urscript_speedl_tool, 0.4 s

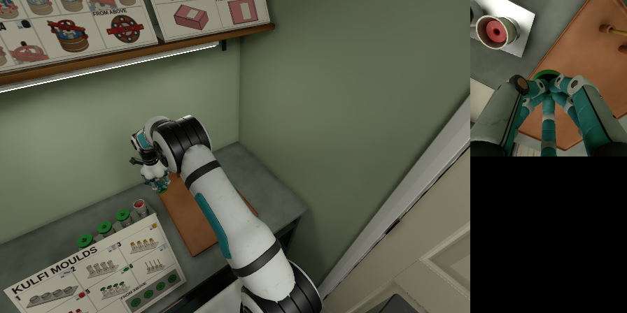R -325 770 628, 1 100 -1, 95 0 30, 11, tips 0 -13 146, 13 -4 146, 8 11 147, -8 11 146, -13 -4 146. Base. Camera 912, 0 69 73, 100 0 0

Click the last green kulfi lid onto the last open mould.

speedl(in_tool([-0.054, -0.209, 0.015, 0.00, 0.00, -0.14]), a=5)
rq_move(255)
set_thumb([0.000, 0.000, 0.000])
set_index([0.000, 0.000, 0.000])
set_middle([0.000, 0.000, 0.000])
set_ring([0.000, 0.000, 0.000])
set_little([0.000, 0.000, 0.000])
set_base([0.000, 0.000, 0.000])
